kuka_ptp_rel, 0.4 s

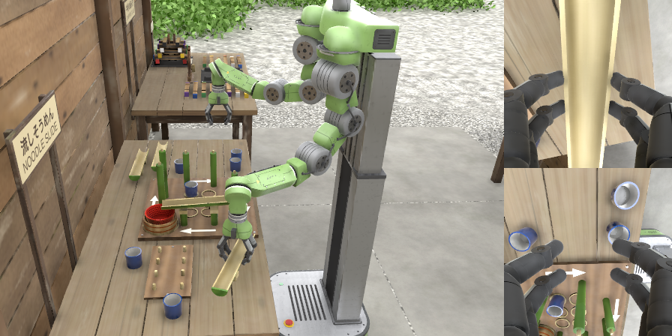R joints 35 -11 75 41 131 133 -84, 440 -450 246, 0 0 -100, -100 0 0, 51, tips 19 -33 147, 18 34 146, -18 34 146, -18 -34 147. L joints 31 -23 59 56 36 -111 -14, 397 386 106, 0 1 -100, -94 34 0, 44, tips 18 29 146, 18 -31 147, -18 -30 146, -18 29 146. Torso joints 810. Base. Camera 476 1606 1086, -9 -88 -47, -100 8 3

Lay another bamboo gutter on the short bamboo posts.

R: GRIP(51.5)
L: PTP_REL {A1 -11.92, A2 -7.00, A3 5.99, A4 6.13, A5 4.23, A6 -7.75, A7 -9.51}
L: GRIP(29.0)
